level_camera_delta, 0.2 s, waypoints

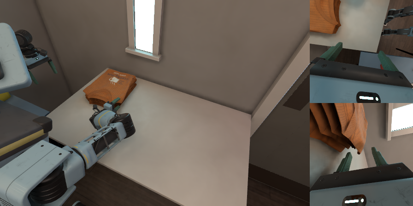R -207 813 814, 44 14 89, 6 -99 12, 60. L -574 576 764, 21 97 -12, -48 0 -88, 108. Base. Camera 887, 4 70 71, 100 -5 0

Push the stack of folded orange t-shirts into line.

R504500498500497500500 L501501500 B500500500
